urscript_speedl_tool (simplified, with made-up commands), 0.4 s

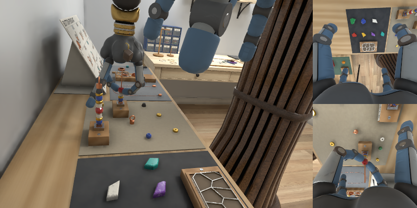R -85 244 587, 0 100 0, -86 0 51, 16, tips 0 -17 163, 128 0 172, 0 19 163, -122 0 175. L 89 27 222, -12 99 -3, -83 -8 55, 195, tips 0 110 179, 110 0 179, 0 -110 179, -110 0 179. Camera 319, 5 42 91, 99 -12 0

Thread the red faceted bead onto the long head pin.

right: speedl(in_tool([0.000, 0.000, 0.000, 0.00, 0.00, 0.00]), a=5)
right: rq_move(229)
right: set_thumb([0.000, -0.014, 0.005])
right: set_index([-0.005, 0.000, 0.004])
right: set_middle([0.002, 0.013, 0.005])
right: set_ring([0.000, 0.000, 0.000])
left: speedl(in_tool([0.000, 0.000, 0.000, 0.00, 0.00, 0.00]), a=5)
left: rq_move(0)
left: set_thumb([0.000, 0.000, 0.000])
left: set_index([0.000, 0.000, 0.000])
left: set_middle([0.000, 0.000, 0.000])
left: set_ring([0.000, 0.000, 0.000])
